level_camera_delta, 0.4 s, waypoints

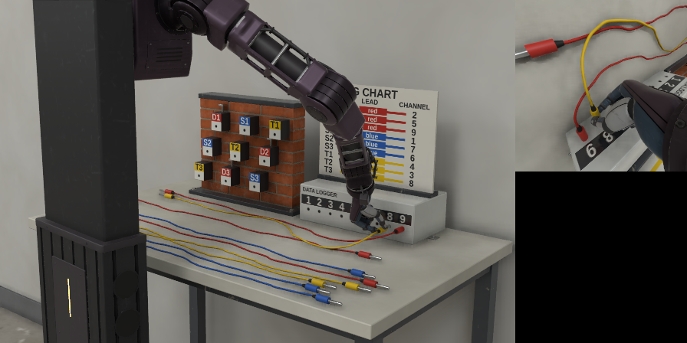R 295 521 1735, 77 61 18, -60 61 52, 2, tips 13 30 104, 13 50 105, 6 38 53, -8 36 47, -18 35 43. Base. Camera 561, 0 22 98, 100 0 0

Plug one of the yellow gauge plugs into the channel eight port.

R508499509500500500498t504525489i505474487m500500500r500500500l500499501 B500500501
